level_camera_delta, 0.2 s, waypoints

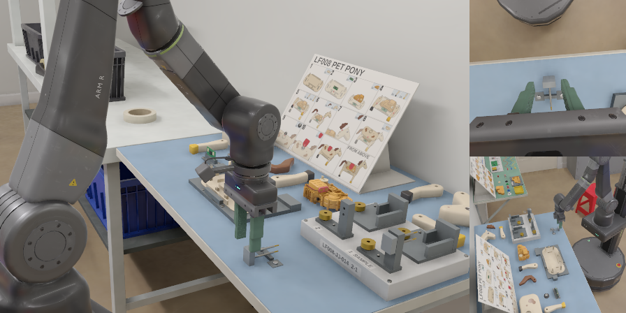R 39 490 869, 0 100 0, -48 0 88, 43. Base. Camera 545, 1 36 93, 100 -3 0

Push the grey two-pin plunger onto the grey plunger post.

R499507500 B500500500
